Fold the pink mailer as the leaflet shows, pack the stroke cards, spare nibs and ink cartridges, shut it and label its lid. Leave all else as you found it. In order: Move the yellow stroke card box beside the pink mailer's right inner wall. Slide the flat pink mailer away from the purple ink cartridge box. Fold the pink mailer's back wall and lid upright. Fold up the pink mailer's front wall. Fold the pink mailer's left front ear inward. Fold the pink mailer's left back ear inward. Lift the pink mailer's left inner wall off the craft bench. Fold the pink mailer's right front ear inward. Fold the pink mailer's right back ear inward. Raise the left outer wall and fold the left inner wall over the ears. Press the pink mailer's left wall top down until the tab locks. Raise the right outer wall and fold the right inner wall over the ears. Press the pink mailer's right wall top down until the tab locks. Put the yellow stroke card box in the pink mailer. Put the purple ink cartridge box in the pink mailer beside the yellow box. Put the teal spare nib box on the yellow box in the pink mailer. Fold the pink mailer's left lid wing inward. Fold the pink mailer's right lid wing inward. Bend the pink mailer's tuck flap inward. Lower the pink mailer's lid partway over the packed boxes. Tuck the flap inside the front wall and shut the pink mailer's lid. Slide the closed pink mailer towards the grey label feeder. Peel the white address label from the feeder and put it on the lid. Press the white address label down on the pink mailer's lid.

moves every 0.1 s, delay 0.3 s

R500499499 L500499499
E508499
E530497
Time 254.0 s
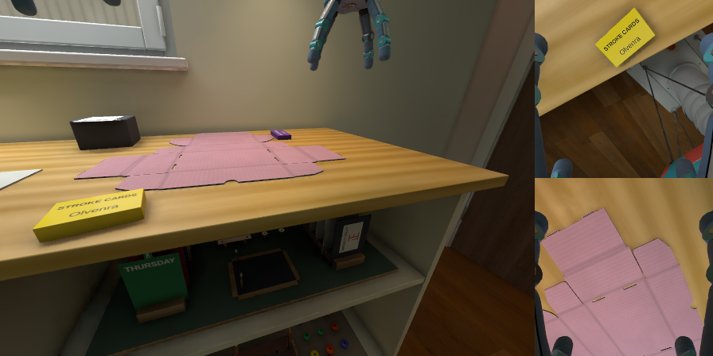C522 R533488350500600501416500446126t500427623i572500623m500572623r428500623e600447323 L451482294500600501585500553126t500573623i573500623m500427623r427500623e400441244 E468523

L501498499 E561493
R501498499 E594489
E621486
E638485
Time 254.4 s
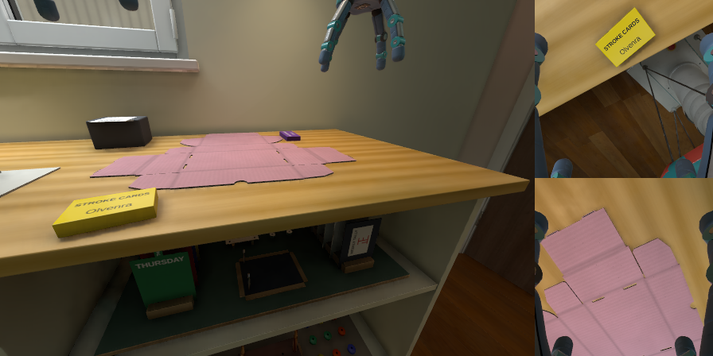C522 R546488345500600501410500456126t500427623i572500623m500572623r428500623e610447311 L458482299500600501590500544126t500573623i573500623m500427623r427500623e402442255 E475522

E644484
E639484
E623486
E596489
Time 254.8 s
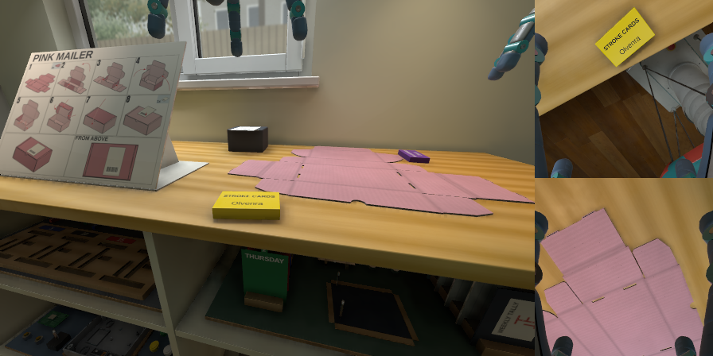C518 R603490302500600500401500511126t500427623i572500623m500572623r428500623e638449240 L504483311501600500599500489126t500573623i573500623m500427623r427500623e433443303 E507518

E561493
hold
hold
hold
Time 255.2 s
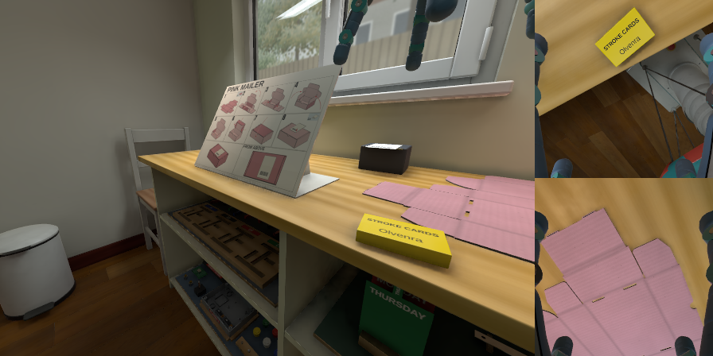C515 R627491249500600500416500554126t500427623i572500623m500572623r428500623e630450177 L542485301501600500584500445126t500573623i573500623m500427623r427500623e475444325 E534515

hold
hold
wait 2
E488506
E462517
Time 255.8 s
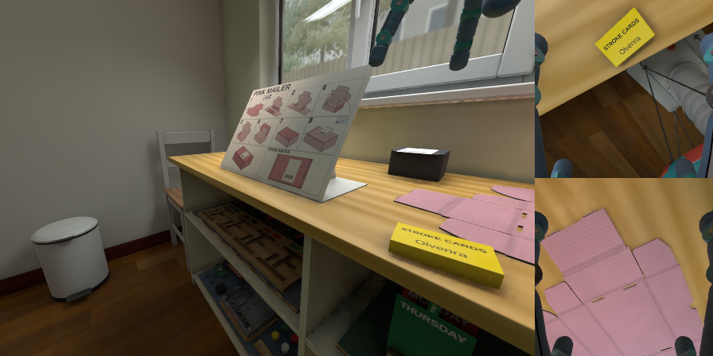C515 R627491243500600500418500558126t500427623i572500623m500572623r428500623e628450172 L545485299501600500581500442126t500573623i573500623m500427623r427500623e479445326 E536515

E429532
E402544
E391549
E400544
E427532
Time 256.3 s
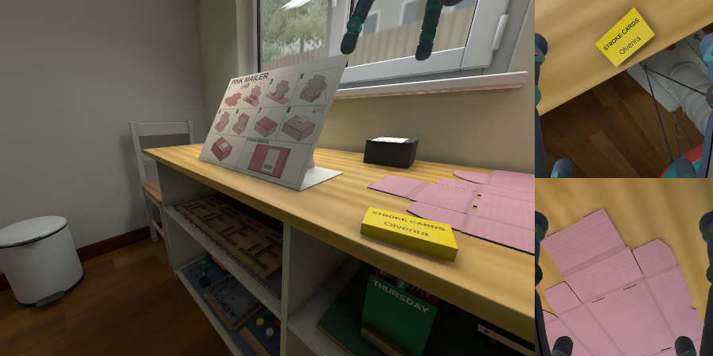C520 R622489267500600500409500541126t500427623i572500623m500572623r428500623e636448197 L530483306501600500591500458126t500573623i573500623m500427623r427500623e461442320 E525520

hold
hold
hold
hold
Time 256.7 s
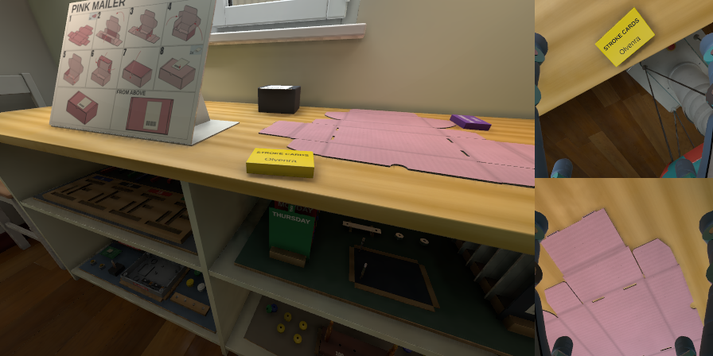C530 R596485311500600501400500502126t500427623i572500623m500572623r428500623e637444252 L497478311500600500600500498126t500573623i573500623m500427623r427500623e427438297 E502530

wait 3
Lt500502499i502500499m500498499r498500499
Lt500511495i511500495m500489495r489500495
Lt500522486i523500486m500477486r477500486
Lt500526480i527500479m500473479r473500479
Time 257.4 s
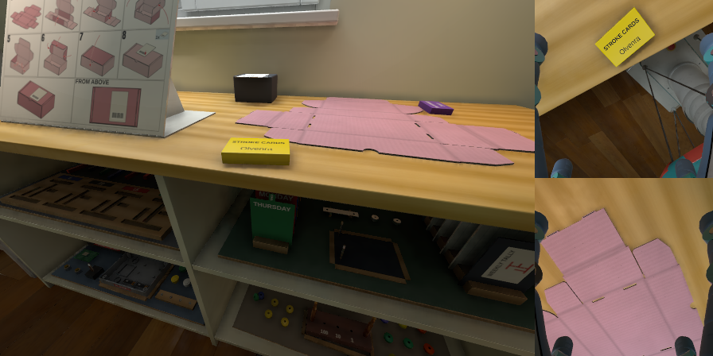C531 R593484315500600501400500498126t500427623i572500623m500572623r428500623e636444257 L494478311500600500600500501126t500573623i573500623m500427623r427500623e424438294 E500531

Lt500520482i521500481m500479481r479500481
hold
Li507500492m500493492r493500492
hold
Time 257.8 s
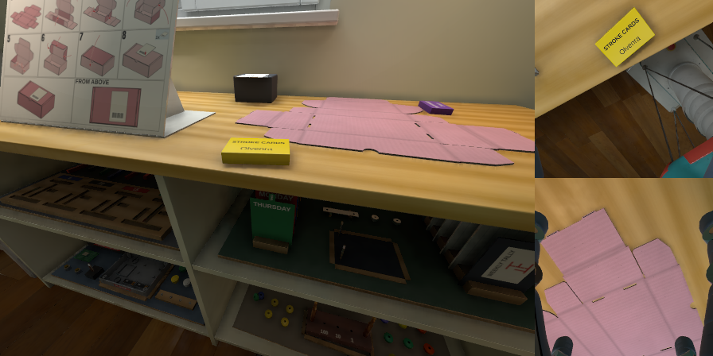C531 R593484315500600501400500498126t500427623i572500623m500572623r428500623e636444257 L494478311500600500600500501126t500600604i598500607m500402607r402500607e424438294 E500531

Lt500502497
Rt500498499i502500499m500502499r498500499
Rt500489495i511500495m500511495r489500495
Rt500478486i523500486m500523486r477500486
Rt500473479i528500479m500528479r472500479
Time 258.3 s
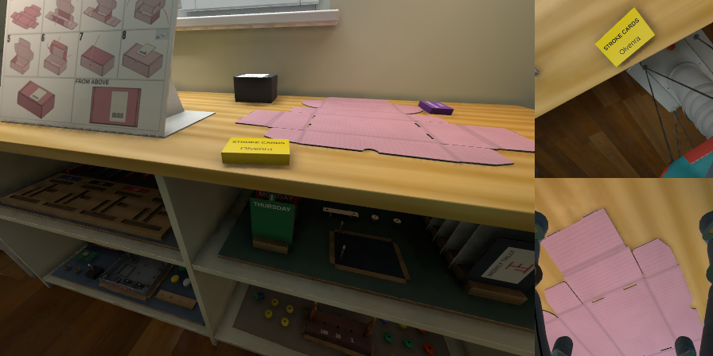C531 R593484315500600501400500498126t500427623i572500623m500572623r428500623e636444257 L494478311500600500600500501126t500603601i603500601m500397601r397500601e424438294 E500531

Rt500479481i522500480m500522480r478500480
hold
hold
Rt500496496i503500496m500503496r497500496
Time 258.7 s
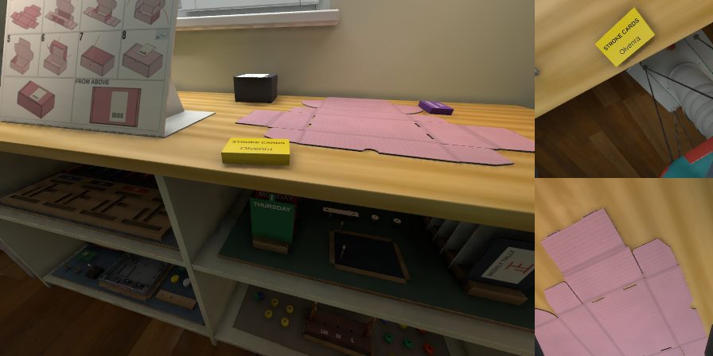C531 R593484315500600501400500498126t500400604i600500605m500600605r400500605e636444257 L494478311500600500600500501126t500603601i603500601m500397601r397500601e424438294 E500531

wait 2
R500493511510504501500t500505504i494500505m500494505r506500505 L500493499t500496504i493500507m500507507r507500507
R500488523520508501500t500512510i491500508m500491508r509500508 L500488499t500490508i489500510m500511510r511500510
R500487526523510502500t500509507i493500506m500493506r507500506 L500490499i491500507m500509507r509500507
R500488524521509502500t500500498i497500501m500497501r503500501 L500496499i497500501m500503501r503500501
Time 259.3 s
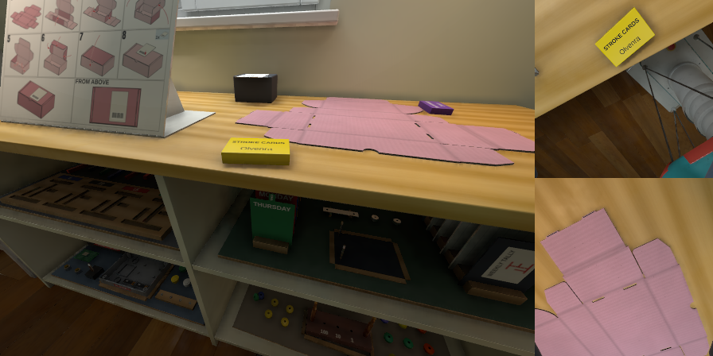C531 R593484315500600502400500499126t500396601i602500602m500602602r398500603e636444256 L494478311500600500600500501126t500603601i603500601m500397601r397500601e424437294 E500531

R500492515513505501500t500494493i501500498m500501498r499500498 Lt500504495i501500498m500499498r499500498
R500496504t500498496i507500493m500507493r493500493 Lt500502496i507500493m500493493r493500493
Rt500506503i514500486m500514486r486500486 Lt500495503i514500486m500486486r486500486
Rt500512508 Lt500491506i514500486m500486486
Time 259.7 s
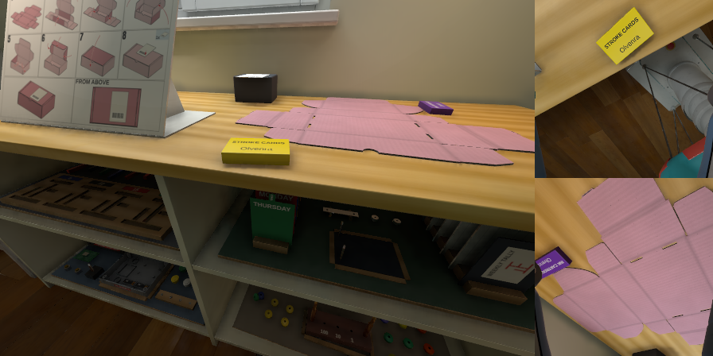C531 R593479327499594533401495512126t500409613i591500613m500591613r409500613e637444254 L494475311500600500600500501126t500591613i591500613m500409613r409500613e425436294 E500531

Rt500512508 Lt500487509
Rt500510507 Lt500487508
R500498498t500509506 L500498499t500489506
R500498498500501500500t500509504 L500497499t500491504
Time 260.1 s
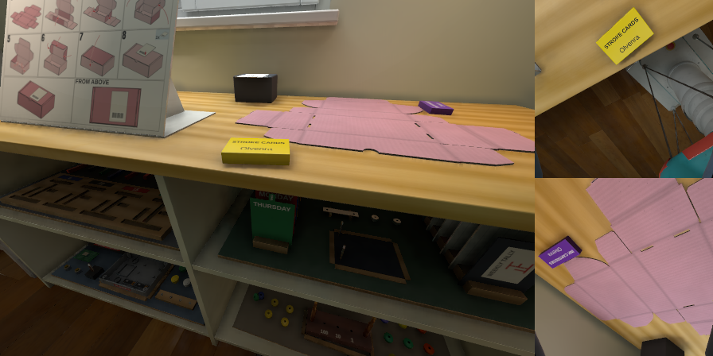C531 R593479328499594535401495512126t500414614i599500606m500599606r401500606e637444253 L494475311500600500600500501126t500588614i599500606m500401606r401500606e425436294 E500531

Rt500508502 Lt500493502
Rt500506501 Lt500495501
Rt500502500
Rt500499500
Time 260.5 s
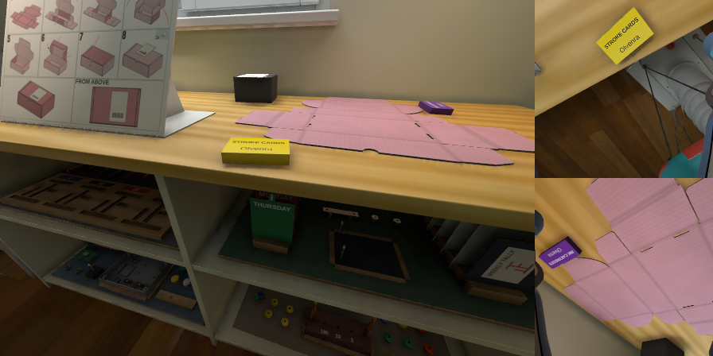C531 R593479327500594535401495513126t500428623i602500602m500602602r398500602e637444253 L494475311500600500600500501126t500572623i603500601m500397601r398500602e425436294 E500531

Lt500501500
hold
R500498499 Lt500505499i500500499m500500499
R500494499t500496499i496500505m500496505r504500505e501499500 L500494498t500503499i493500507m500507507r505500505e500499500
R500486498501500500500t500491496i501500499m500500499r500500499e501497502 L500487498t500508497i499500501m500501501r499500500e501494500
R500479498t500500501i492500506m500492506r507500506e502494503 L500479498501500500500t500498501i493500506m500507506r507500506e501488499
R500474498t500504502i489500508m500488509r507500505e501491505 L500474498t500496501i496500503m500504503r508500505e502484498
R500474499i488500509m500487509r504500503e500489505 L500474499t500494502i496500502m500504502r511500508e502483498
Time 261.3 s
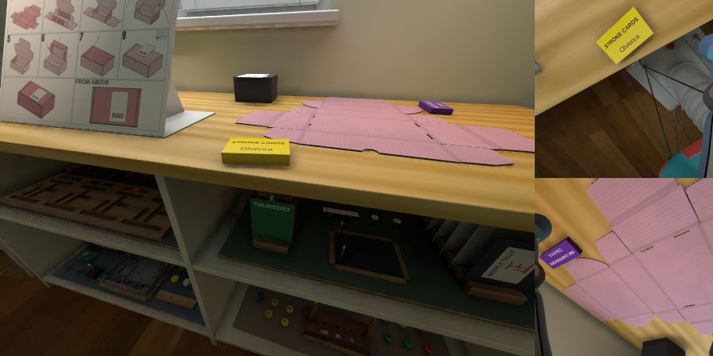C531 R593478327500594535401495513126t500428623i601500604m500601604r400500605e638444254 L494474310501600500600499501126t500573622i598500606m500402606r401500605e425436294 E500531

R500477500t500504500i488500508m500488508r500500499e499487504 L500476500i500500499m500500499r512500508e502482498
R500478500i489500508m500490507r498500497e499487503 L500478500t500499500i502500497m500498497r511500508e501482498
R500478499i489500508m500487508r486500487e499487503 L500479499t500509497i514500487m500486487r510500507e501483498
R500480499t500499500i487500507m500488506r486500486e500488503 L500480499t500512495i515500486m500485486r513500508e501484498
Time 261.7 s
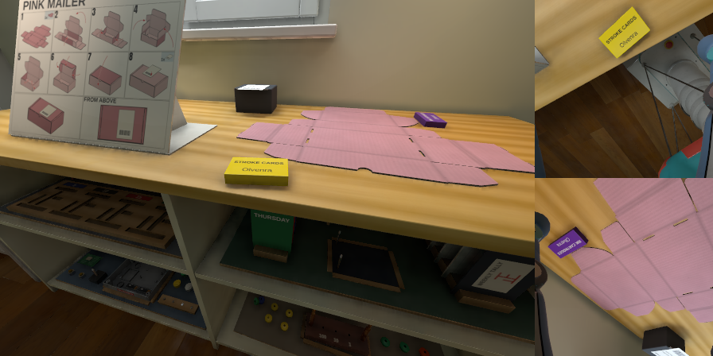C531 R593477327500594535401495513126t500430624i590500612m500587614r409500613e638449256 L494473311501600501600499501126t500570623i591500613m500409613r410500612e426438293 E500531

R500481499t500501500i485500505m500487504r488500488e499490504 L500481499r514500505e501484499
R500483500t500502500i485500503m500488502e500491504 L500482500r515500503e501485499
R500488500i488500501m500487500e500494504 L500487500r511500501e500488500
R500495499499500500500t500505500i488500500m500489500e500501504 L500495500499500500500r512500500e500496501
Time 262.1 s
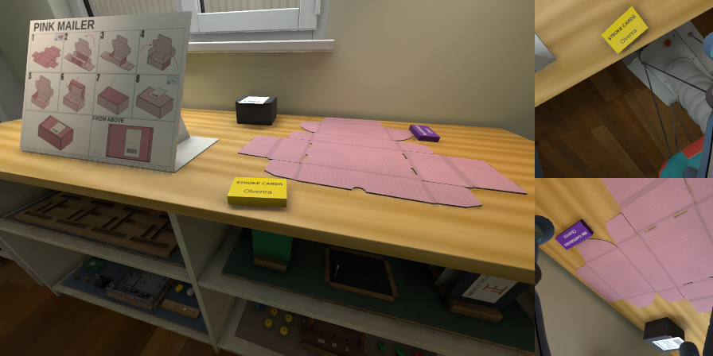C531 R593477327500594535401495513126t500431623i576500622m500573622r399500604e637453257 L494474311500600501600500501126t500578620i601500604m500399604r423500621e427439292 E500531

Rt500509500i489500500m500490500 L500499499r511500500
Rt500509500i489500500m500489500 Lr511500500
Rt500508500i489500500m500489500 Lr511500500
R500497499t500507500i489500500m500489500 Lr511500500
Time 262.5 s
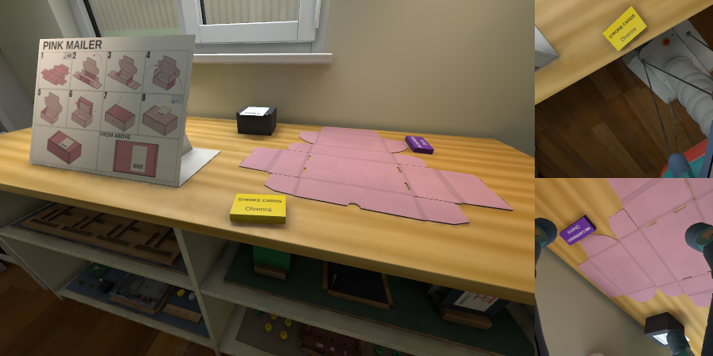C531 R593480328500594534401495513108t500436623i559500623m500558623r396500601e637459259 L494476311501600500600499501126t500581618i603500602m500397602r440500623e427443293 E500531

Rt500507500i489500500m500489500 Lr511500500
Rt500508500i488500500m500488500 Lr512500500
Rt500508500i495500500m500495500 Lt500496501i498500502m500502502r506500499
Rt500506500i495500500m500495500 Lt500481507i484500515m500516515r524500494 B498500496
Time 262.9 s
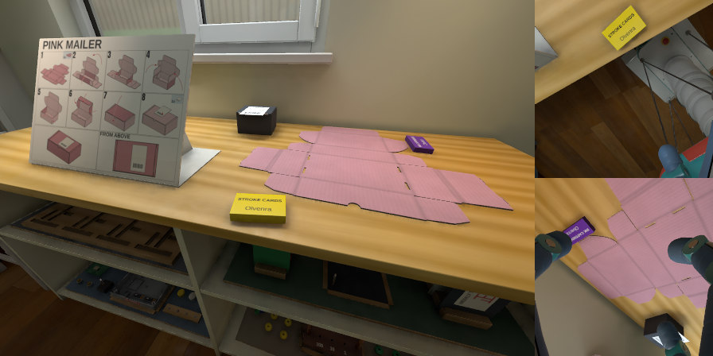C531 R593480328500594534401495513085t500447623i546500623m500545624r396500600e637458259 L494476311500600500600500501126t500581618i603500602m500397602r453500623e427443293 E500531

Rt500502500i496500500 Lt500493504i494500505m500506505r504500500 B492500486
Lt500495502i495500503m500505503 B484500472
R501496495501500500500 L501497496t500499500i500500499m500500499 B476500459
R501497496t500501500 L501498497t500497500i501500498m500499498 B469499446
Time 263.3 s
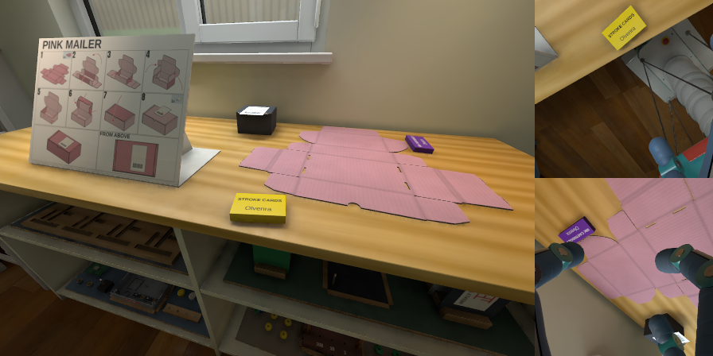C531 R593480328500594534401495513068t500456623i537500624m500537624r396500600e638458257 L494476311501600500600499501126t500570623i594500610m500406610r471500621e427443292 E500531

Rt500502500 L501499499t500496500i503500496m500497496r499500500 B464499434
R501499499 Lt500492500i504500496m500496496 B460498423
Rt500502500 Lt500491500i504500496m500496496 B457497414
R500498499 Lt500492499i510500490m500490490 B456496405
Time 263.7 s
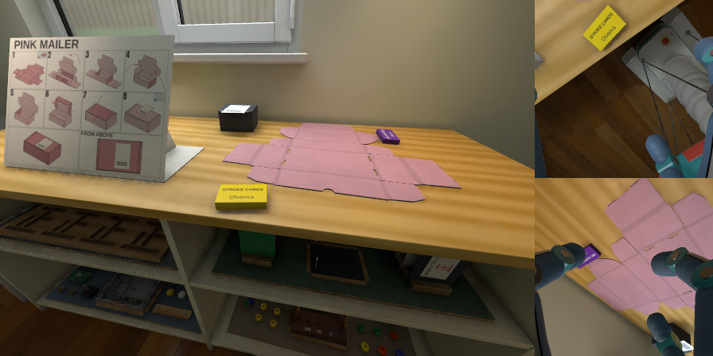C531 R593480327500594535401495513066t500456623i535500624m500535624r396500600e638458254 L494476311500600500600500501126t500567623i590500614m500410614r465500623e429443292 E500531

R501498499 L501499499t500494499i515500485m500485485 B458495402
Rt500495500i492500498m500491498r505500505 L501499500t500496500 B460493405
Rt500510498i472500489m500472489r518500517 Lt500497500i509500490m500491490 B463492411
Rt500494500i502500500m500501500r502500503 Lt500497500 B469490420
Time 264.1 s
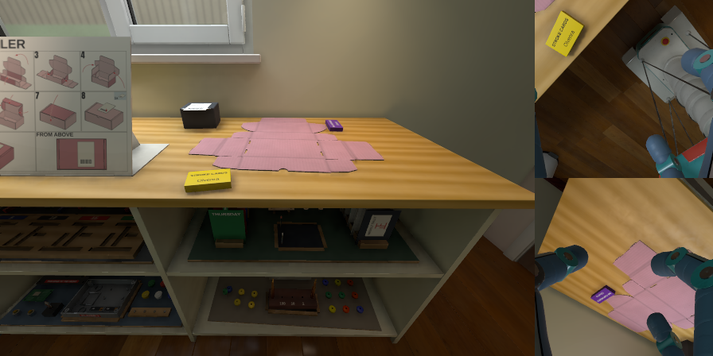C531 R593480327500594535401495513064t500458623i535500624m500535624r396500600e639458253 L494476311500600500600500501126t500557623i593500611m500407611r465500623e429443293 E500531

Rt500501500r504500502 B476488431
Rt500504500r500500498 B484487442
R499500501t500504499 L499499501t500501500 B493486455
R499499501t500505500r503500500 Lt500503500 B503485466
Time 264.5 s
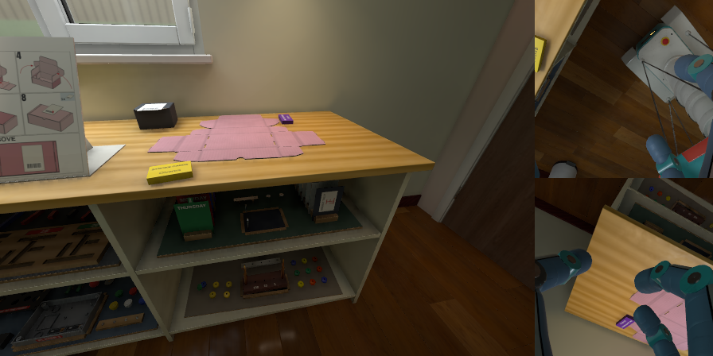C531 R594480327500594535401495513053t500458623i524500621m500524621r406500611e638458256 L494476311500600501600500501126t500553623i601500603m500399603r465500623e428443293 E500531

Rt500503500r509500505 Lt500504500 B516484472
Rr511500508 L500500501t500502503i495500506m500505506r515500496 B530483475
Rr512500508 Lt500512500i503500496m500497496r500500501 B541483475
Rt500501500r512500507 Lt500503499i496500503m500504503r497500501 B550483465
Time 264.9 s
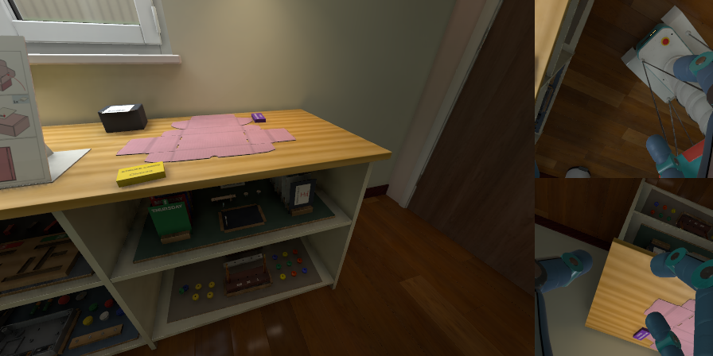C531 R593480327500594535401495513058t500463623i534500623m500534623r410500612e639458258 L494476311501600501600499501126t500554623i601500603m500399603r465500623e429443296 E500531

Rr513500505 Lt500498498i491500506m500509506 B558482456
Rr512500503 Li494500505m500507505 B563481452
Rr510500501 Lt500497500i494500503m500507503 B564480450
Rr513500500 Lt500498500i491500506m500510506 B561479454
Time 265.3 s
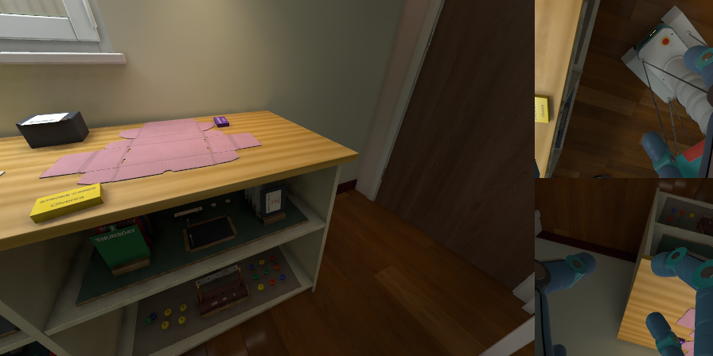C531 R593480327500594535401495513056t500465623i535500623m500534623r424500621e639458259 L494476311501600501600499501126t500561623i598500607m500402607r468500623e429443298 E500531

Rr512500500 Li490500507m500511508 B555478463
Rr512500500 Lt500498500i491500506m500512508 B547477474
Rr512500500 Lt500498500i487500507m500512507 B537476486
Rr512500500 Lt500498500i486500506m500513505 B524475500
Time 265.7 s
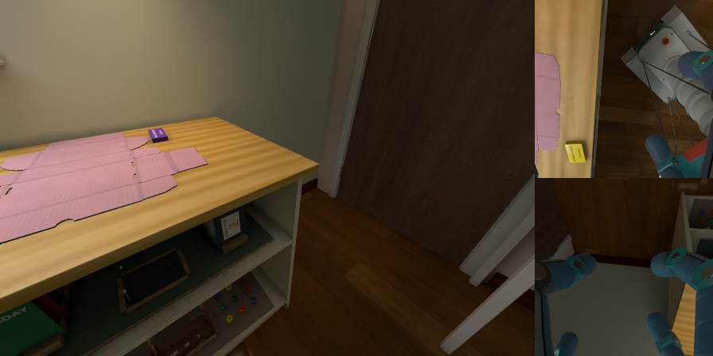C531 R593480328500594535401495513056t500465623i535500623m500534623r440500623e638458258 L494476311500600500600500501126t500556623i588500614m500413614r466500623e429443297 E500531

R499497497r512500500 Lt500498500i487500504m500511503
Rr512500500 L499497496t500497500i491500502m500510501 B503473528
R497498499t500509498i488500497m500488497r511500499 Lt500496500i487500501m500513501 B501474524
Rt500521493i471500489m500472489r526500493 Lt500496500i487500500m500512500 B500475524
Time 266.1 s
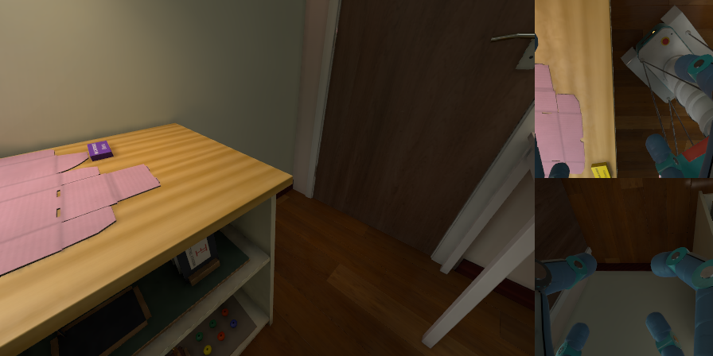C531 R593480327500594535401495513056t500465623i535500623m500534623r454500623e637458261 L494476311500600500600500501112t500553623i573500622m500428622r466500623e426443290 E500531

Rt500501500i499500500m500499500r503500500 Lt500495500i488500500m500512500 B500476535
Rt500490503i512500503m500512503 Lt500495500i488500500m500512500 B500478538
L499499499t500494500i488500500m500512500 B500479547
Rt500494501 Lt500494500i488500500m500512500 B500481556
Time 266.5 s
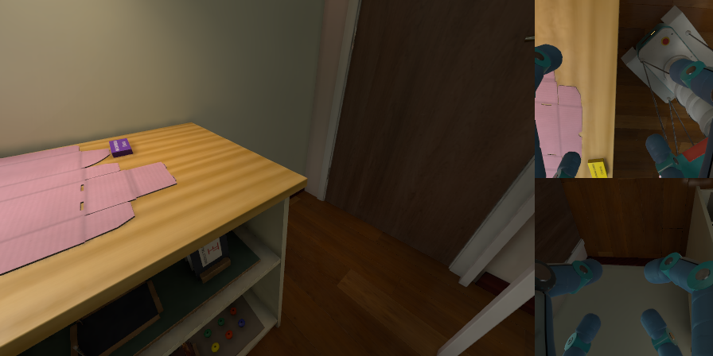C531 R593480328500594535401495513026t500479619i518500618m500518618r474500620e636458260 L494476311500600500600500501093t500549623i558500623m500443623r466500623e426443292 E500531

R498499501 Lt500491500i488500500m500512500 B500483561
Lt500496500i489500500m500510500 B500485567
L500499500t500495500i495500500m500505500 B501487571
L499499500t500498500i497500500r502500500 B501489573
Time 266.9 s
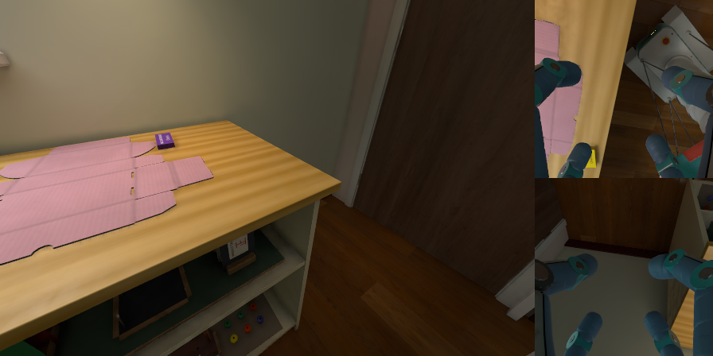C531 R593480328500594535401495513054t500466623i533500623m500533623r466500623e637458259 L494476311500600500600500501074t500543623i546500623m500455623r466500623e426443293 E500531

R499499500500499500500 Lt500484495i478500493m500522493r522500492 B502492577
Lt500499500i498500500m500502500r501500500 B502494576
Li503500501r494500501 B503497577
R500499500 Lt500506502 B503499574
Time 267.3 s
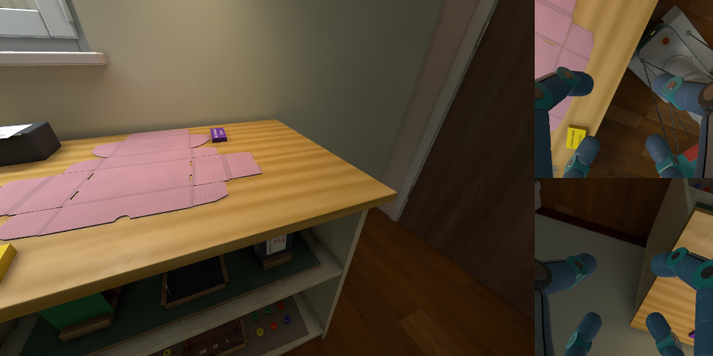C531 R593480328500594535401495513055t500465623i535500623m500534623r466500623e636458263 L493476311500600500600500501058t500535623i536500623m500464623r467500623e424443291 E500531

Li504500501 B503501571
B503504565
B503506557
B502508549
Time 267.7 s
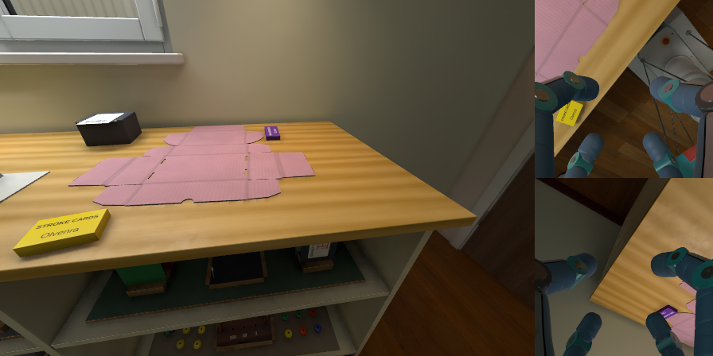C531 R592480328499594535401495512055t500465623i535500623m500534623r466500623e636458263 L494476311501600500600499501054t500534623i534500623m500466623r467500623e424443291 E500531

B501510541
B501512531
R501499498 B501514522
B500515512
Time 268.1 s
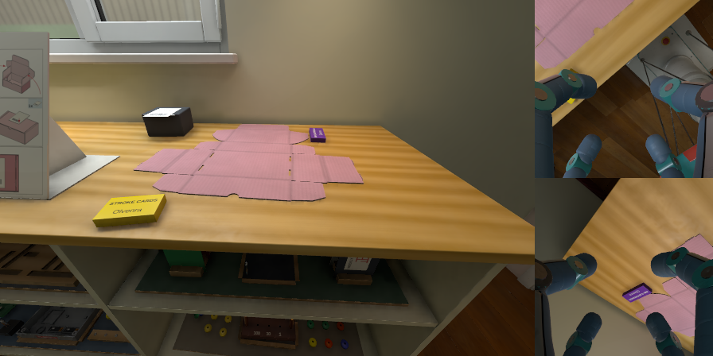C531 R592480328500594535401495512055t500465623i535500623m500534623r466500623e636458261 L494476311501600500600499501055t500534623i535500623m500466623r466500623e425443292 E500531

R502498497500501500500 L502498498
hold
hold
hold
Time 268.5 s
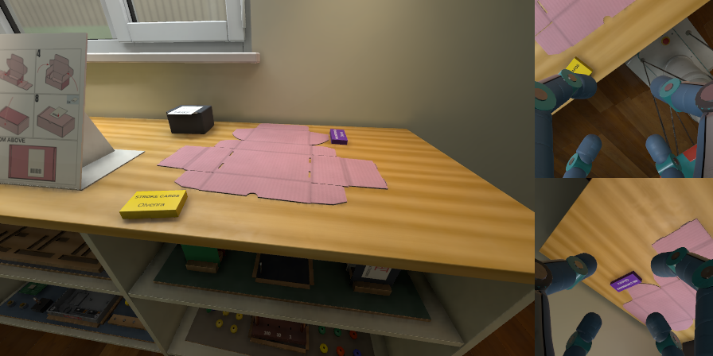C531 R593480328500594535401495512055t500465623i535500623m500534623r466500623e637458259 L494476311501600500600499501055t500534623i535500623m500466623r466500623e427443292 E500531

hold
hold
hold
hold
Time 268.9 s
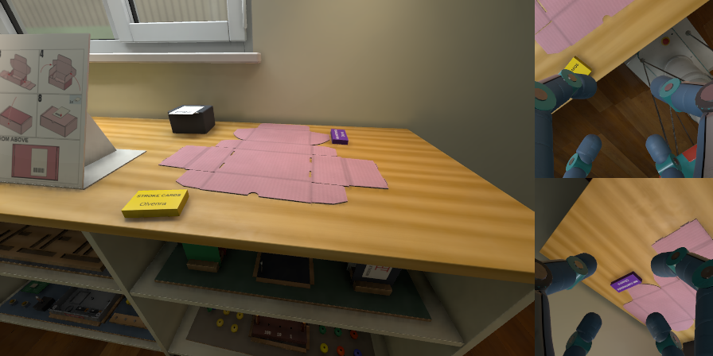C531 R593480328500594534401495513055t500465623i535500623m500534623r466500623e637458259 L494476311500600500600500501055t500534623i535500623m500466623r466500623e427443292 E500531

B500500500
L501499497499500499500
L501499495498501497500
R501499499 L503500495496502494500e494501500
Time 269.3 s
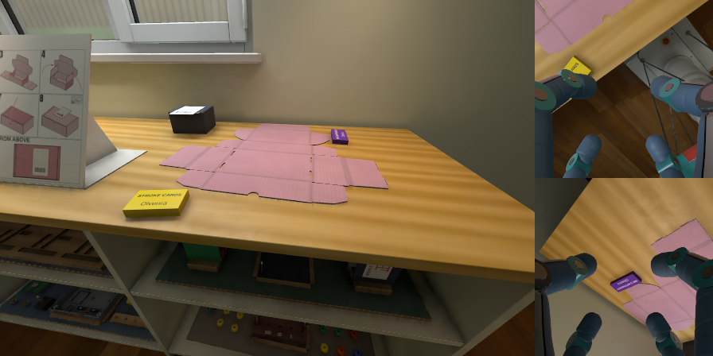C531 R593480328500594534401495513055t500465623i535500623m500534623r466500623e637458259 L494476311500600500600500501055t500534623i535500623m500466623r466500623e427443292 E500531

L505500493494503491500e490500499
L506498489493503489500e488501499
L507497487491503486500e485502499
R500498499 L508496486489503483500e482504499
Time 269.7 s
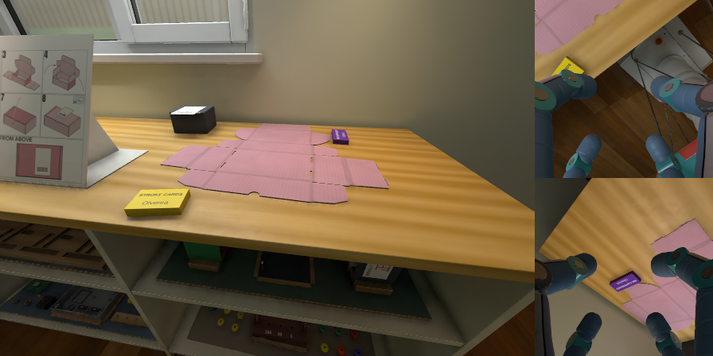C531 R593480328500594534401495513055t500465623i535500623m500534623r466500623e637458259 L495476309507600495600493499055t500534623i535500623m500466623r466500623e424443292 E500531

L509492485488502480500e479505498
L510488484487501478500e478505497
L510482485486499476500e475505495
L508477487485496474500e473506494
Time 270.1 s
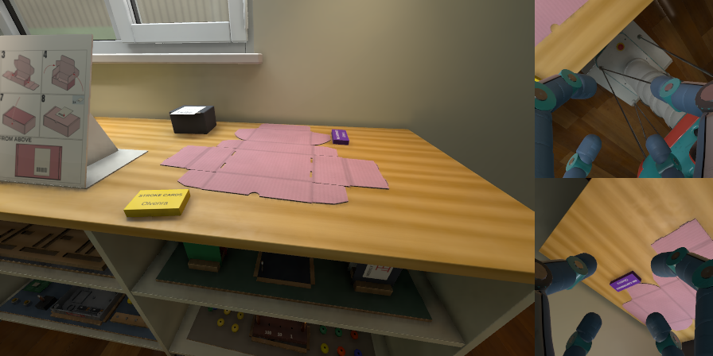C531 R593480327500594535401495513055t500465623i535500623m500534623r466500623e637458259 L499476305525595483596474497055t500534623i535500623m500466623r466500623e419444292 E500531

L506472491485493472500e470507492
L504467497484490471500e470508491
L501463505484487471500e470507489
R499499500 L496461514484482471500e468507486
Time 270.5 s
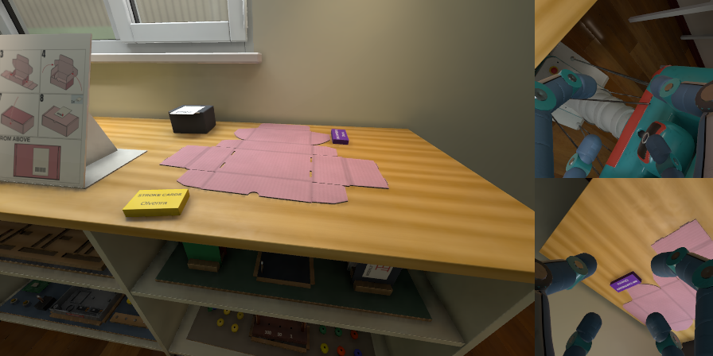C531 R593480327500594534401495513055t500465623i535500623m500534623r466500623e637458259 L504466298562570465577437510055t500534623i535500623m500466623r466500623e405447289 E500531

L490462523483478472500e468508484
L482466532482475475500e468509482
L474472541482471478500e470506480
L466481547481468481500e470505477
